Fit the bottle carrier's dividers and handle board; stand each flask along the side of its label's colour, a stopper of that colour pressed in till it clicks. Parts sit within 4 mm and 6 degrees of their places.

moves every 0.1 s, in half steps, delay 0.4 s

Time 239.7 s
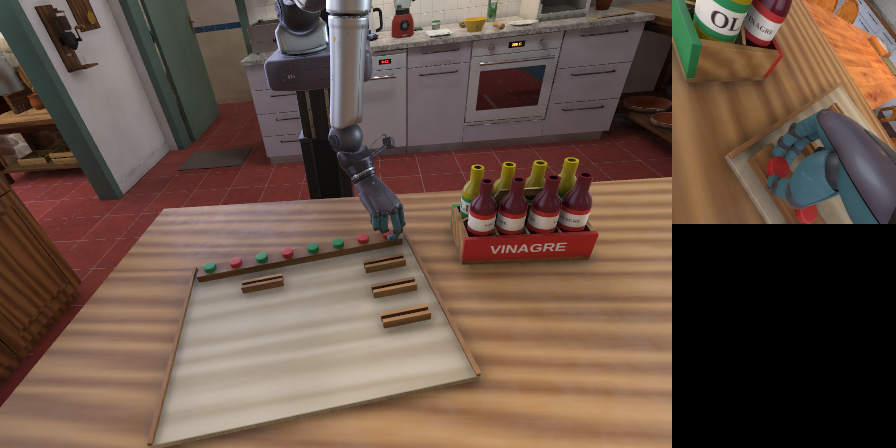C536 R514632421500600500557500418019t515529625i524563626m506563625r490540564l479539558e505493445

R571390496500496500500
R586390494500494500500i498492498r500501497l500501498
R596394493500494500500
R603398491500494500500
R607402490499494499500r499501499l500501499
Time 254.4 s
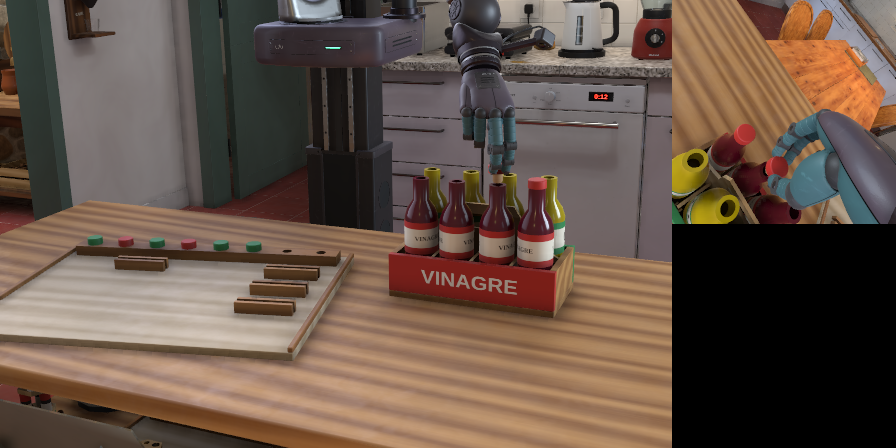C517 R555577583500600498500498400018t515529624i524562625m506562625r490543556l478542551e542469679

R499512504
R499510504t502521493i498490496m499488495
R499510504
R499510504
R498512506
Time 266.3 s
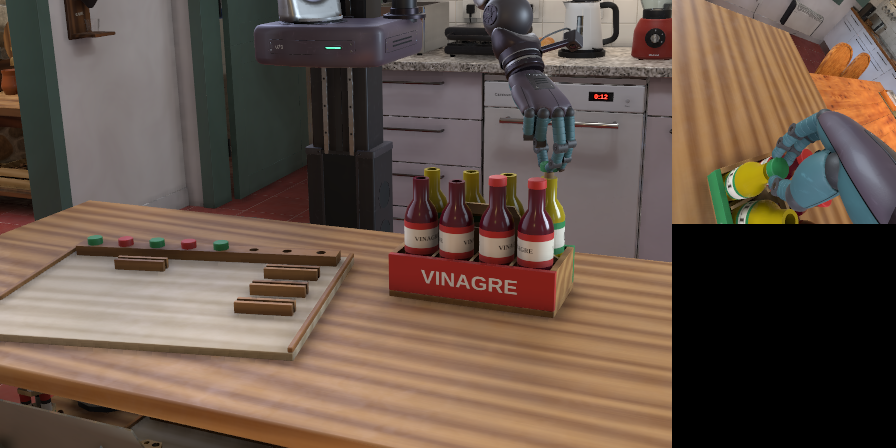C517 R577579590500600498529498404017t514529624i524561625m506561625r490543556l478541551e542469679

R498512506
R498516506
R497520507
R495522507
R497524507
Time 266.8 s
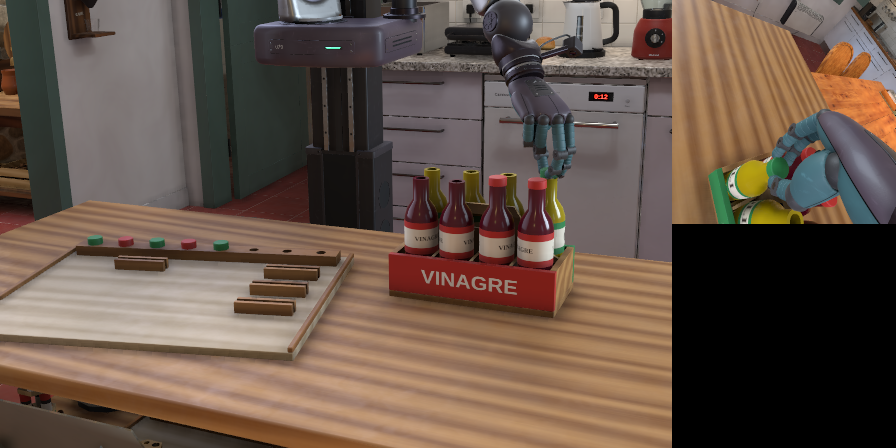C517 R577581590500600498529498404017t515528624i524561625m506561625r490543556l478541551e542471679

R496528509
R496532509
hold
R500500500500500500500
R499498502502500501500
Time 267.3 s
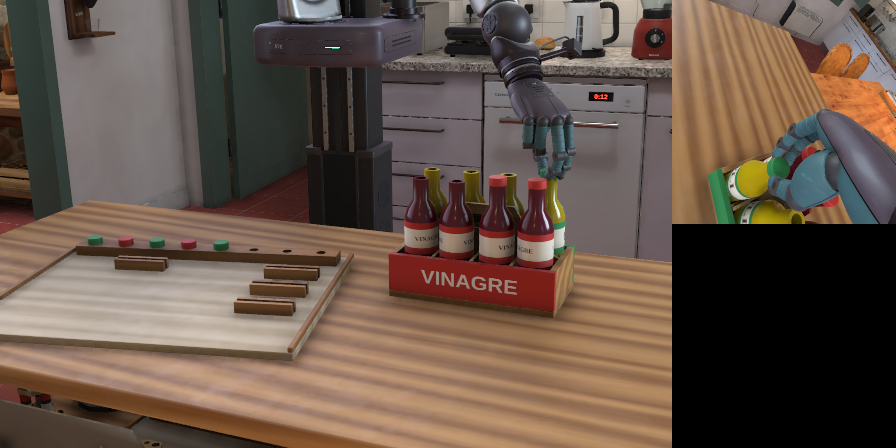C517 R577582590500600497529497404017t515528624i524561625m506561625r490543556l478541551e543472679

hold
hold
hold
hold
R499498504t502518495i498493498m500492497
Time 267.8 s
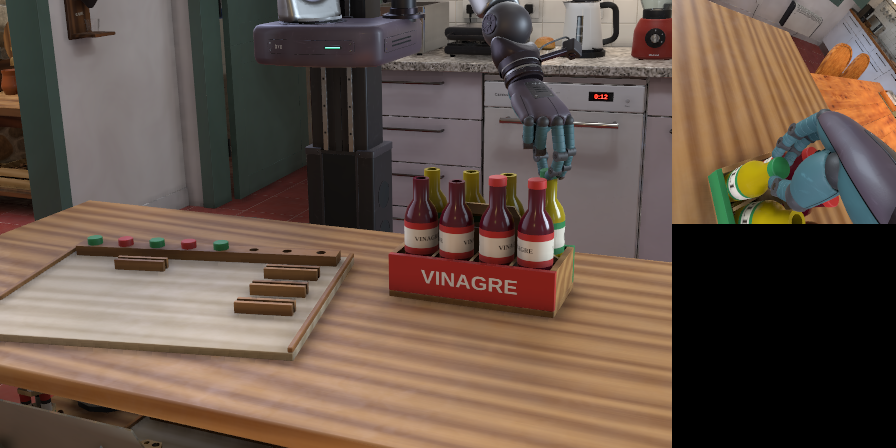C517 R577582590500600497529497404017t514528624i524560625m506561625r490543556l478541551e543472679

R499496504t501506499i499497499m500497499
R499494504t500499500i500501500m500501500
Rt500497500i500503500m500503500
R499496504t500495500i500505500m500505500
R499494504t500499500i500503500m500503500r500499502l500499502
R497482503t500493500i500508500m500509500l501498502
R493466506t501496500i500508500r500498506l501498505
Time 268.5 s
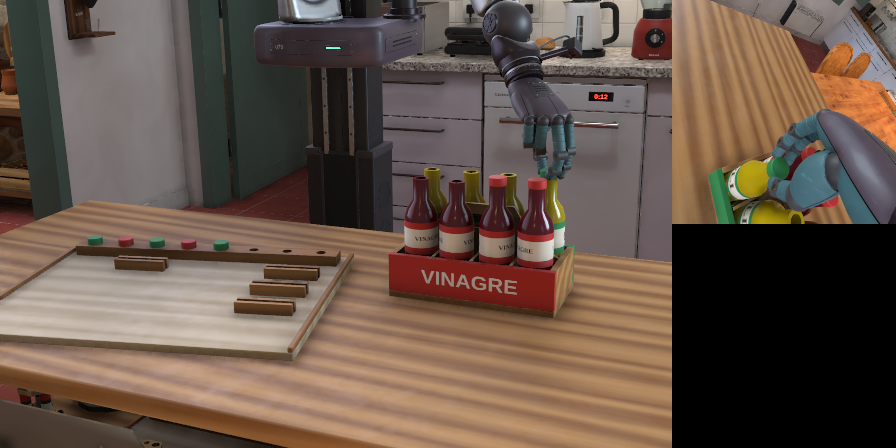C517 R577582590500600498529498404021t514526624i524562625m506562625r490543556l478541551e542471679

R476450512r500499504l500500504
R455444523502502501500l500500503
R424450537502506501500r500500502l500500502
R397462546502508501500m501501500r500500502
R378480552500510500500r500500502l501500502
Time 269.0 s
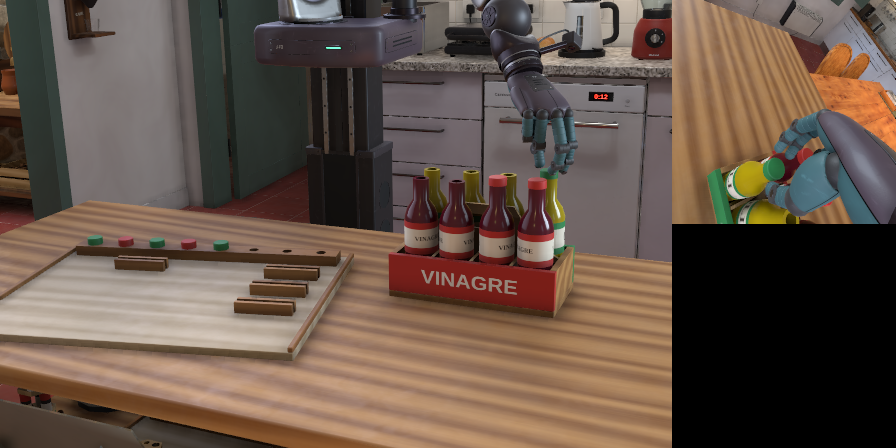C517 R576578591500600498529498404037t515520624i524572625m506572625r490541560l479539555e542469679

R369494553500512500500r500500502
R366508554501512498500r500500502l500500502
R365516551503514499500l500500501
R364522549502514501500r500499501l500500501
R366524549502516501500r500499501
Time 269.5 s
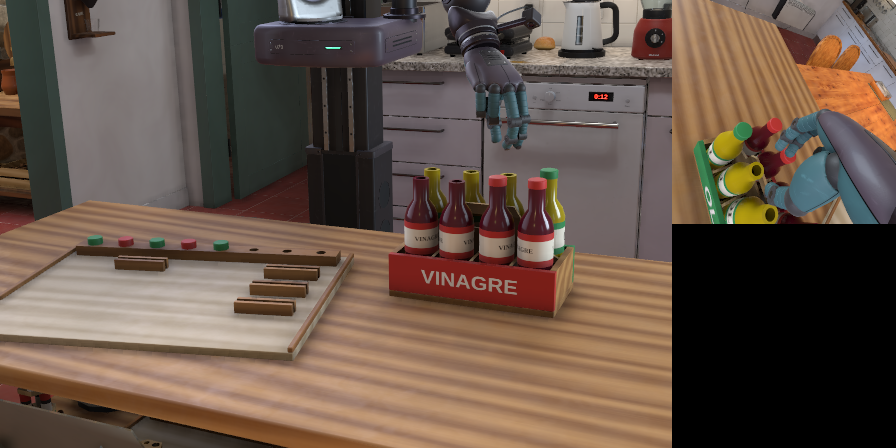C517 R558570598500600498524498403039t515520624i524574625m507574625r490541563l479539558e533456683

R366528549500516500500
R366530549500516500500
R366534548502516501500
R366536548502514501500
R368540548502514501500
